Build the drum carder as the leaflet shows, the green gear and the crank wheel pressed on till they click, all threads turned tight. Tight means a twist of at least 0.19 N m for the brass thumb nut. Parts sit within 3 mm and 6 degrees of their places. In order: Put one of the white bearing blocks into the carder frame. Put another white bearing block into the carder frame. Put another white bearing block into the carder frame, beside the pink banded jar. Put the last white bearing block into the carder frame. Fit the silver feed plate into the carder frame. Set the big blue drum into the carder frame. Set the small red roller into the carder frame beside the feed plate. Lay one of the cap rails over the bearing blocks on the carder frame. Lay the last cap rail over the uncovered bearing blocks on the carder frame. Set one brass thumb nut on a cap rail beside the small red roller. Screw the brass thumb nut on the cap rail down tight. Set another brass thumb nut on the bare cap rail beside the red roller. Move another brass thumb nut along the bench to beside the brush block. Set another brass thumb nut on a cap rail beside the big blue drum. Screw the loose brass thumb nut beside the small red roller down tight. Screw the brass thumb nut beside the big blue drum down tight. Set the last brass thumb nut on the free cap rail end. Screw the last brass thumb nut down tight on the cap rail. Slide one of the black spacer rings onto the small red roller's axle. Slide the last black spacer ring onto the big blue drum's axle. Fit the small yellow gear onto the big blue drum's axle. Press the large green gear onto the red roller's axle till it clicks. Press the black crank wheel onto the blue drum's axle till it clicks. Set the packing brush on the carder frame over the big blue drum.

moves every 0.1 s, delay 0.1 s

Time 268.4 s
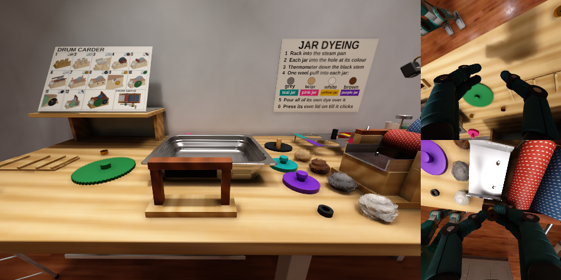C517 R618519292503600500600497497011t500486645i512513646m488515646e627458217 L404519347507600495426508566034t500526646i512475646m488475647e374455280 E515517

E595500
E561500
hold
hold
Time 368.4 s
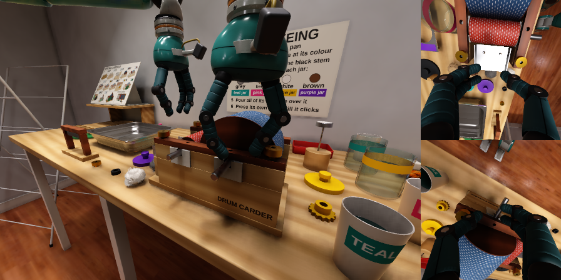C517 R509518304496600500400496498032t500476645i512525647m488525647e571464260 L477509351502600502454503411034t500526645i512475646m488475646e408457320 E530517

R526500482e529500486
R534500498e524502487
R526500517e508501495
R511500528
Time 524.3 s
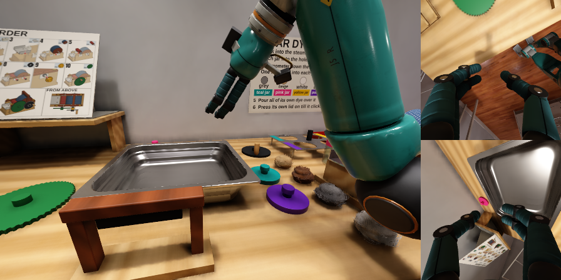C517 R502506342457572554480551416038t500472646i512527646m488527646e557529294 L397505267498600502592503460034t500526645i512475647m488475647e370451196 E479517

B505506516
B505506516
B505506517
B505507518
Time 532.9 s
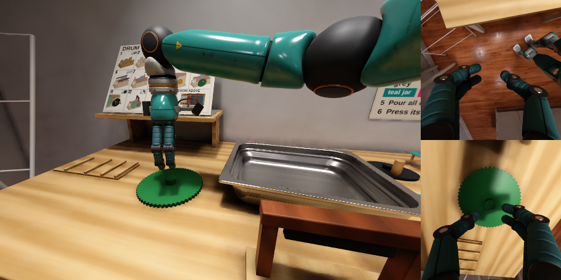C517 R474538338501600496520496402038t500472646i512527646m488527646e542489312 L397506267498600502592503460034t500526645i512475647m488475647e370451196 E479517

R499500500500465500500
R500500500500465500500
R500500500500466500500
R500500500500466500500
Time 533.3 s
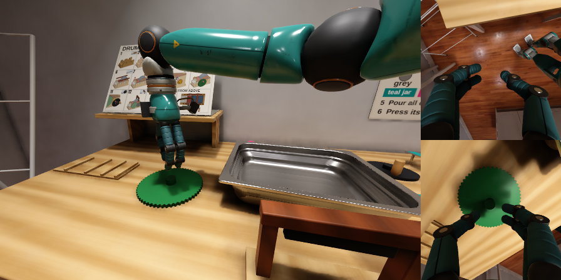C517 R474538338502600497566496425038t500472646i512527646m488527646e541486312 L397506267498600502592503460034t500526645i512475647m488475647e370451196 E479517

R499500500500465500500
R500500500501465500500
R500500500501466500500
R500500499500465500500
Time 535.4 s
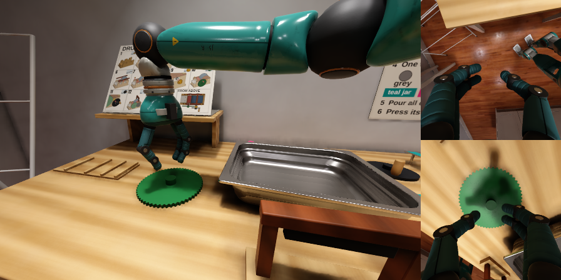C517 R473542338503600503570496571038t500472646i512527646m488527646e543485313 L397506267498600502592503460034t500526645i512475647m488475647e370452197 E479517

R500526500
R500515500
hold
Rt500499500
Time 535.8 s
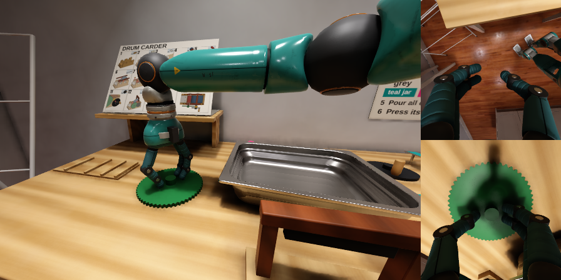C517 R473550338502600503570496571037t500472646i512527646m488527646e543489312 L397506267498600503592503460034t500526645i512475647m488475647e370451196 E479517

hold
Rt500504500i500496500m500496500
R500501500t500505500i500495500
Rm500496500
Rt500506500i500495500m500496500
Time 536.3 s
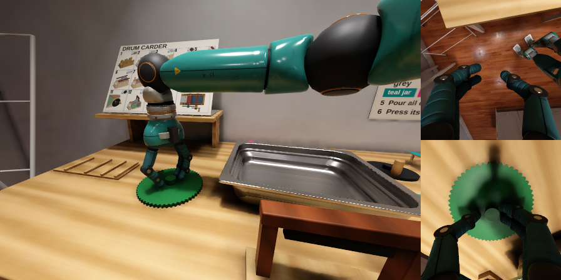C517 R473550338502600503570497571031t500475646i512523646m488523646e543489313 L397506267498600502592503460034t500526645i512475647m488475647e370452197 E479517

Rt500505500i500495500m500496500
Rt500506500i500495500m500496500
Rt500506499i500495500m500496500
Rt500506499i500499500m500496500
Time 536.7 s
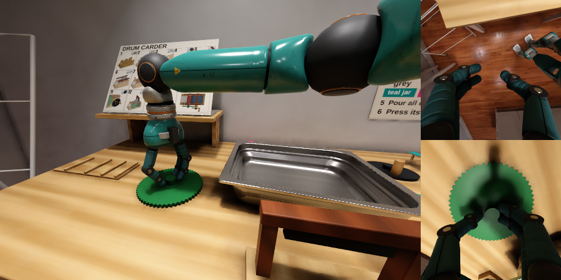C517 R473550338502600503570497571023t500479646i512519647m488519646e543489312 L397506267498600502592503460034t500526645i512475647m488475647e370452197 E479517

Rt500506500i500501500m500496501
Rt500501500m500496500
Rt500506498i500494498m500496498
Rt500516492i500485495m500488494
Rt500526486i500478491m500480491
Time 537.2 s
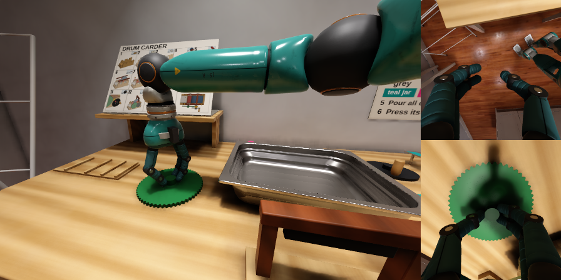C517 R473550338502600503570496571018t500482645i512518646m488516646e543489312 L397506267498600502592503460034t500526645i512475647m488475647e370452197 E479517

Rt500528485i500478491m500479491
Ri500478491 L500500500
hold
Rt500524489i500479492m500482493
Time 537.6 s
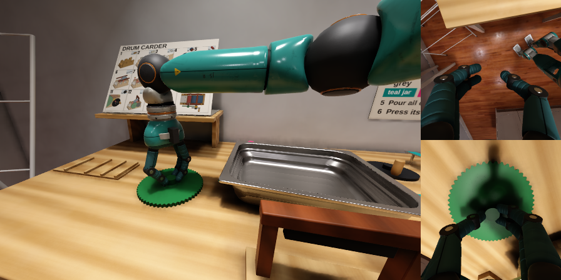C517 R474551338503600503570496571015t500484644i512517646m488515646e543489312 L397506267498600502592503460034t500526645i512475647m488475647e370452196 E479517

Rt500518492i500484494m500487495
hold
R499498500
R500484500
R500468500
R501455499502503502500t500521490i500481493m500485494
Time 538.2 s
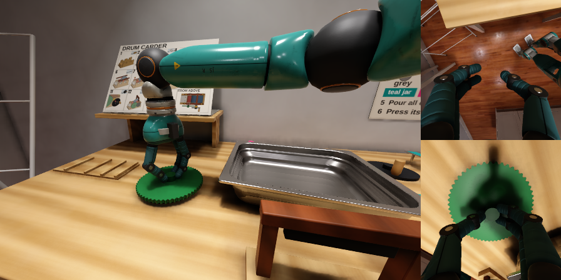C517 R473544338502600503570496571016t500484644i512517646m488515646e543485313 L397506267498600502592503460034t500526645i512475647m488475647e370451196 E479517

R502451499504506504500t500520491i500482493m500486494e511481505
R504451500506510507500t500522489i500480492m500483493
R507454501508513510500t500525487i500478491m500481492
R512458502510517513500t500526486i500477490m500480491
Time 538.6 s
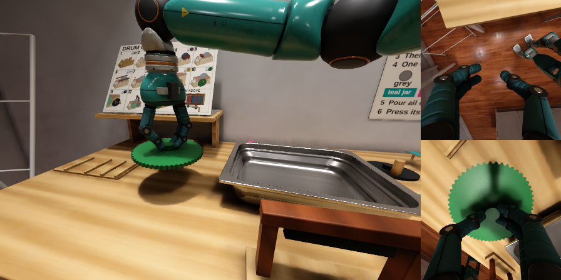C517 R475523338493599512580498560015t500484644i512517646m488515646e551477315 L397506267498600502592503460034t500526645i512475647m488475647e371451196 E479517

R515462503511519516500
R519468504511521518500
R522472505510521519500
R525474506509521521500
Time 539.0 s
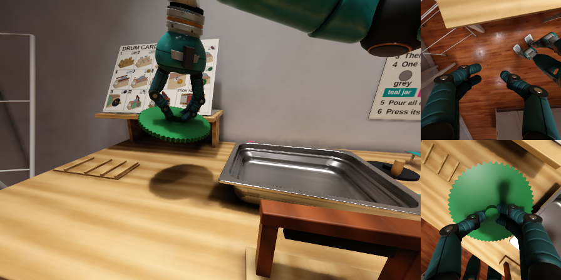C517 R483507341473590536594515531015t500484644i512517646m488515646e568475315 L397506267498600502592503460034t500526645i512475647m488475647e370451196 E479517

R525476506509520522500
R526476506508519523500
R524478506507517522500
R515486504504511514500
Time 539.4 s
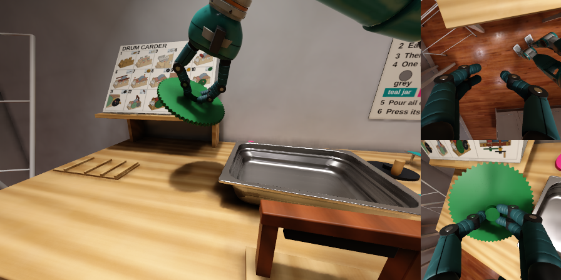C517 R492498344460575553591541512015t500484644i512517646m488515646e587477311 L397505267498600502592503460034t500526645i512475647m488475647e370451196 E479517

hold
R499499501500500501500
hold
hold
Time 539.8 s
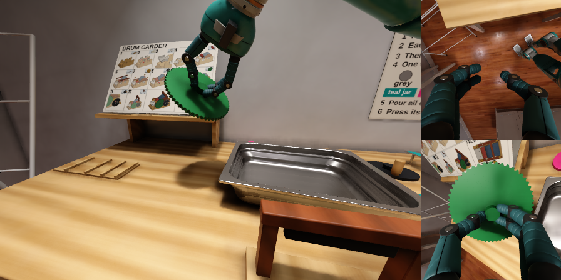C517 R494496344458572555589545509015t500484644i512517646m488515646e589477310 L397506267498600502592503460034t500526645i512475647m488475647e370451196 E479517

hold
B498499495
B494496485
B489493474
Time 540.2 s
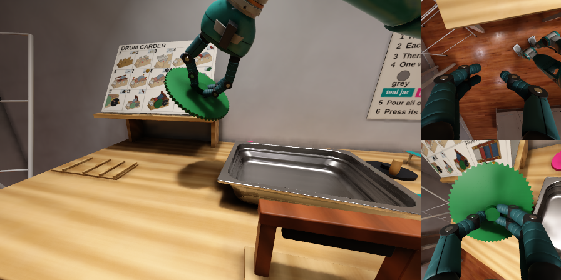C517 R494497344458572555589545509015t500484644i512517646m488515646e590477310 L397506267498600502592503460034t500526645i512475647m488475647e371451196 E479517

B484491464
B479489455
B475487447
B472485439
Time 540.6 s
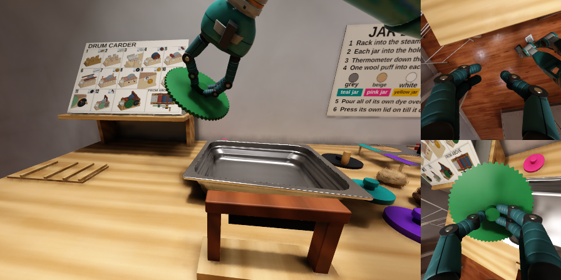C517 R494496344458572555589545509015t500484644i512517646m488515646e590477310 L397506267498600502592503460034t500526645i512475647m488475647e371451196 E479517

B470484432
R501500499 B467483427
B465482423
B464482420
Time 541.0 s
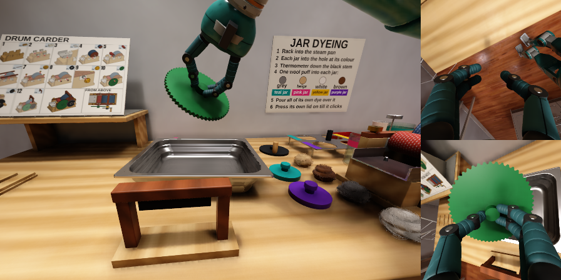C517 R494497344458572555589545509015t500484644i512517646m488515646e584477314 L397506267498600502592503460034t500526645i512475647m488475647e369451194 E479517

Rt500525487 B463482419
B464482420
B464482421
B466482424
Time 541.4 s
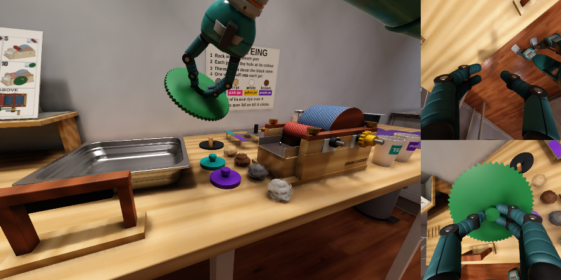C517 R494497344458572555589545509015t500484644i512517646m488515646e589477310 L397505267498600502592503460034t500526645i512475647m488475647e370451196 E479517

B468483429
B471485435
B474487442
B478488450
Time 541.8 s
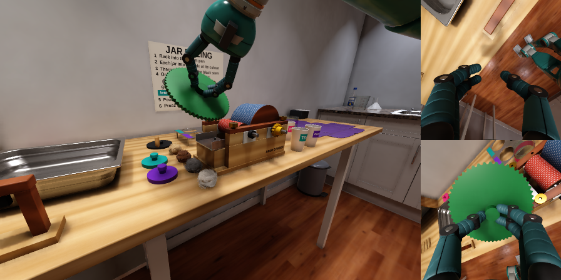C517 R494497344458572555589545509015t500484644i512517646m488515646e589478310 L397505267498600502592503460034t500526645i512475647m488475647e370452197 E479517

B482490459
B486492468
B490494479
B495497489
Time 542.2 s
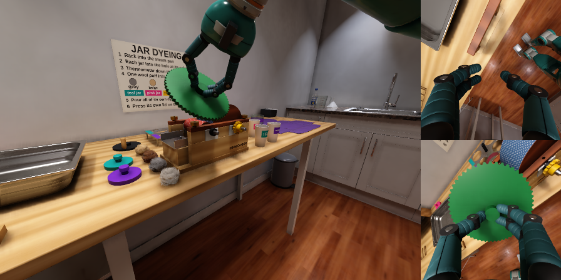C517 R494497344458572555589545509015t500484644i512517646m488515646e589478310 L397505267498600502592503460034t500526645i512475647m488475647e370452197 E479517

hold
hold
hold
hold
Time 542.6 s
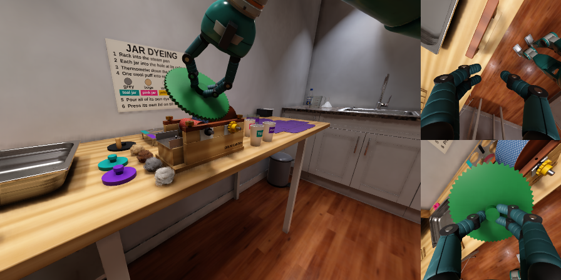C517 R494497344458572555589545509015t500484644i512517646m488515646e590477310 L397506267498600502592503460034t500526645i512475647m488475647e371451196 E479517

hold
hold
Rt500525488i500476489
hold
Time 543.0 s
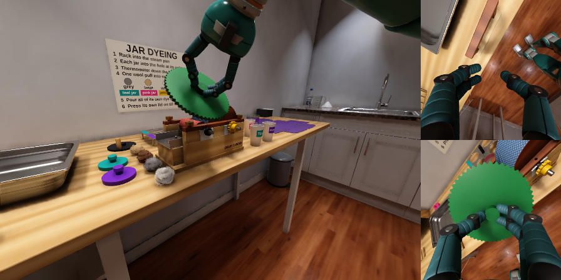C517 R494497344458572555589545509015t500484644i512517646m488515646e589477310 L397506267498600502592503460034t500526645i512475647m488475647e370451196 E479517

hold
R507511502502505510500
R513523504504510520500
R517529505504512524500
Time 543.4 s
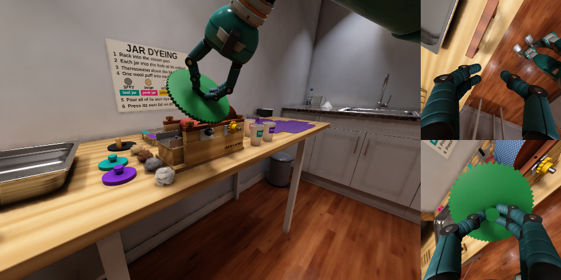C517 R496502345453564560582557504015t500484644i512517646m488515646e596484307 L397506267498600502592503460034t500526645i512475647m488475647e371451196 E479517

R516526505503511526500
R514526505503509526500
R514526505503507525500
R511522503502505522500
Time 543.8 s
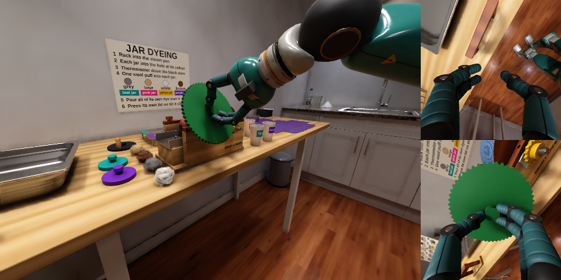C517 R502512347441541570555583498015t500484644i512517646m488515646e609502293 L397506267498600502592503460034t500526645i512475647m488475647e370451196 E479517

R508518502501504518500e499567458
R508517503501504517500e480590444
R512522506501505519500e470588431
R515525508502505522500e471565432
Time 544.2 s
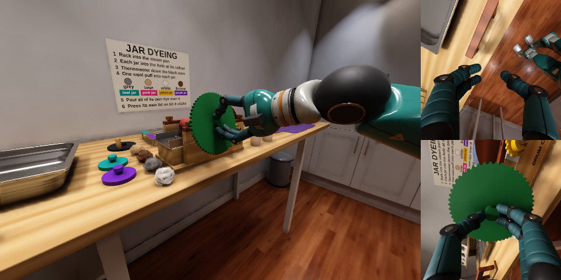C517 R506520349437524574530595496015t500484644i512517646m488515646e603534271 L397506267498600502592503460034t500526645i512475647m488475647e370451197 E479517

R511522510502504523500e474542447
R504521513501502520500e476526468
R496513514501501513500e479515488
R492505512e483507501
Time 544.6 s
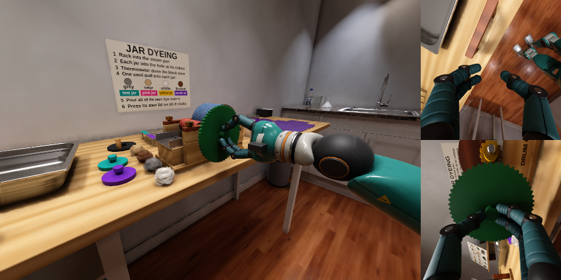C517 R509529354436504577503600497015t500484644i512517646m488515646e594547256 L397506267498600502592503460034t500526645i512475647m488475647e370451196 E479517

R493499508e488503504
R496498504e492502502
Re496502500
hold
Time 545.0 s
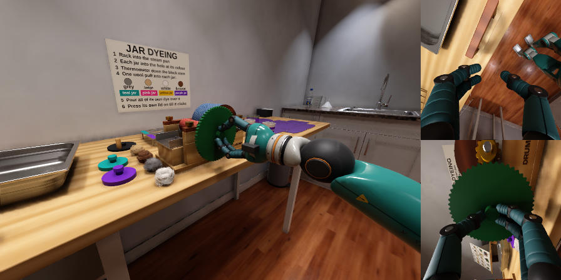C517 R507529356436504577502600497015t500484644i512517646m488515646e590548257 L397506267498600502592503460034t500526645i512475647m488475647e370452197 E479517

hold
hold
hold
L513500517504494499500t500499501i500502500m500503500
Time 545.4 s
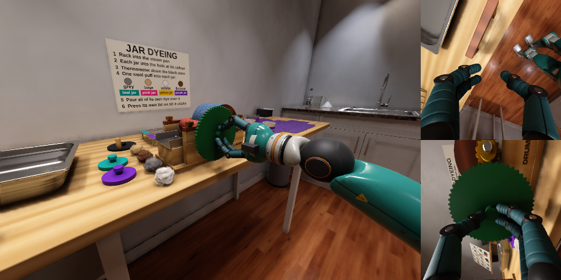C517 R507528356436504577502600497015t500484644i512517646m488515646e590548257 L397506268498600503592503461034t500526645i512475647m488475647e370451197 E479517

L526500535508487498500t500496501i500505500m500506500
L532501543510485498500t500496500
L531500542511485497500t500495500i500505500m500506500
L531500542511485496500t500494500i500505500m500506500
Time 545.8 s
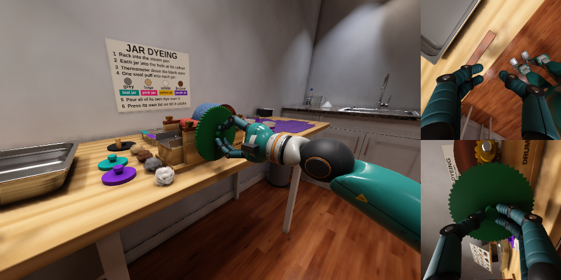C517 R507529356436504577503600497015t500484644i512517646m488515646e590548257 L409506284499599515598504480025t500522646i512480647m488481647e372454210 E479517

L532500541510485496500i500505500m500506500
L532501542510485495500t500495500i500505500m500506500e511503536
L531500542511486495500t500494500i500505500m500506500
L531500541511486495500t500494500i500505500m500506500
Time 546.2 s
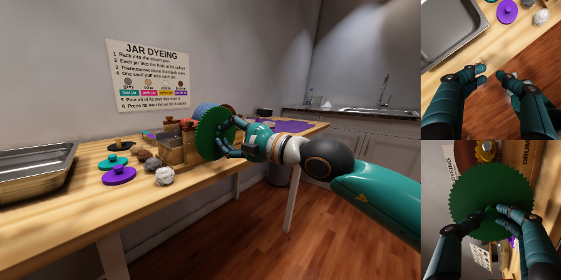C517 R507529356436504577503600497015t500484644i512517646m488515646e590548257 L423506302501595530600498502012t500516646i512485647m488487647e376456226 E479517

L531500541510486494500t500495500i500505500m500506500
L531501542510486493500t500494500i500505500m500506500
L531501542510486492500t500494500i500505500m500505500
L531501542510486492500t500495500i500505500
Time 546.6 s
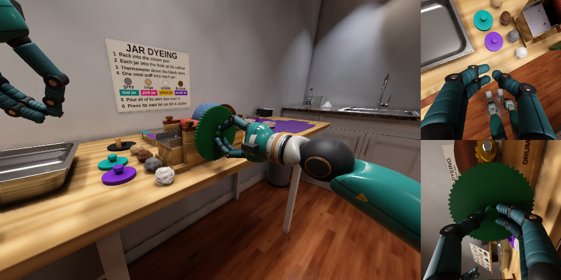C517 R507528356436504577503600497015t500484644i512517646m488515646e590548257 L437506321503590544597487522000t500509646i512491647m488494647e384460241 E479517

L531501541510487492500i500505500
L532501541510487491500t500491495i500507497m500508496
L531500542511487491500t500481490i500514493m500515492
L531500542511487491500t500474483i500519489m500521488
